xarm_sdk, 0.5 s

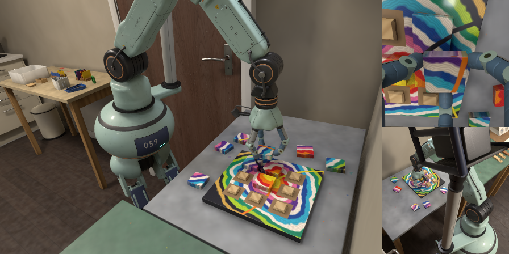R 451 186 75, 1 1 -100, 10 99 1, 51, tips 0 -35 147, 30 17 147, -27 16 146. Base. Camera 856 -335 525, -74 48 -48, 59 80 -11
arm.set_servo_cartesian([450.6, 186.0, 74.5, 179.5, 0.3, 174.1])
arm.set_gripper_position(306)
arm.move_thumb(0.0, -34.7, 146.9)
arm.move_index(30.0, 16.9, 146.7)
arm.move_middle(-27.2, 16.2, 145.8)
base.move(0.0, 0.0, 0.0)

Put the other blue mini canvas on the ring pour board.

arm.set_servo_cartesian([487.9, 121.8, 74.5, 179.4, 0.1, 129.6])
arm.set_gripper_position(219)
arm.move_thumb(0.0, -29.7, 144.9)
arm.move_index(24.6, 11.7, 145.3)
arm.move_middle(-24.6, 15.0, 145.1)
base.move(0.0, -0.2, 0.0)
